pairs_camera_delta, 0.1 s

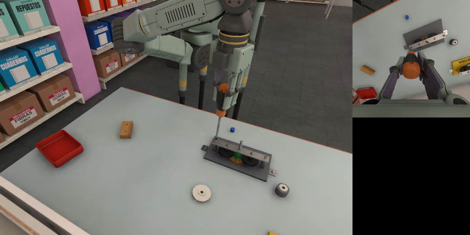R 127 -53 554, 1 78 63, 67 46 -58, 30. Base. Camera 520, 0 -78 -63

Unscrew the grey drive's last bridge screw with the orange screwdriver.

position x=-1 y=+0 z=+1 rotation rx=-0.5 ry=-23.9 rz=-18.9 grip=-29 | base forward=+0 left=+0 turn_left=+0.0
